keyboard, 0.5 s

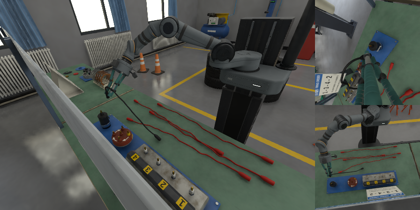R -305 397 711, -52 69 -51, -47 27 84, 20. Base. Camera 619, -4 57 82, 100 7 0

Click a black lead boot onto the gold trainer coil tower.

> a42 f42 s23 k10 e6 j1 x20
